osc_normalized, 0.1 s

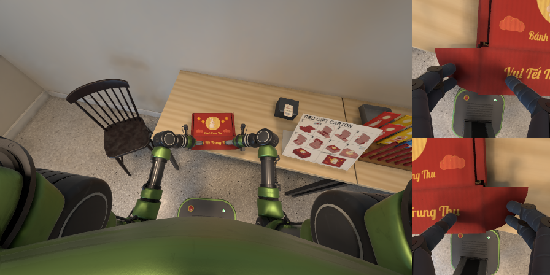R 468 -132 892, 33 12 -94, 11 -99 -8, 72, tips 0 -45 145, 12 45 146, -12 43 147. L 448 110 892, 34 -6 -94, 4 -100 8, 72, tips 0 45 145, 12 -45 147, -12 -44 147. Base. Camera 94 4 1694, 44 3 -90, 7 -100 0

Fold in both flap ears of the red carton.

[0.004, -0.006, -0.019, 0.105, 0.005, 0.043, -0.14, 0.000, 0.000, 0.000, 0.000, 0.000, 0.000, 0.000, 0.000, 0.000, 0.008, 0.004, -0.022, -0.113, -0.009, -0.039, -0.15, 0.000, 0.000, 0.000, 0.000, 0.000, 0.000, 0.000, 0.000, 0.000, 0.000, 0.000, 0.000]
